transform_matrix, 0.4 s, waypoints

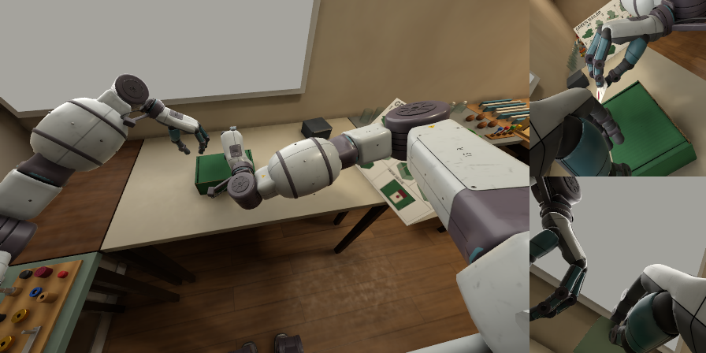R 709 20 194, 84 3 -55, 55 2 84, 0, tips 22 52 152, 30 67 154, 6 67 154. L 738 169 157, 0 0 -100, -3 100 0, 31, tips 22 -32 153, 30 -83 155, 6 -84 155. Base. Head -10 50. Camera 176 -13 618, 63 -11 -77, -17 -98 0
right matrix: -0.037 0.547 0.836 0.709 0.999 0.019 0.032 0.020 0.002 0.837 -0.547 0.194; gripper: 0.000; thumb: 0.022 0.052 0.152; index: 0.030 0.067 0.154; middle: 0.006 0.067 0.154
left matrix: -0.999 -0.034 -0.004 0.738 -0.034 0.999 0.003 0.169 0.004 0.003 -1.000 0.157; gripper: 0.031; thumb: 0.022 -0.032 0.153; index: 0.030 -0.083 0.155; middle: 0.006 -0.084 0.155
base: 0.000 0.000 0.000
head: -0.174 0.874

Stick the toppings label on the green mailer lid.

right matrix: -0.024 0.548 0.836 0.696 1.000 0.010 0.022 0.064 0.004 0.836 -0.548 0.194; thumb: 0.024 0.065 0.147; index: 0.029 0.058 0.151; middle: 0.007 0.061 0.150
left matrix: -0.999 -0.034 -0.004 0.738 -0.034 0.999 0.002 0.169 0.004 0.002 -1.000 0.157; thumb: 0.022 -0.032 0.154
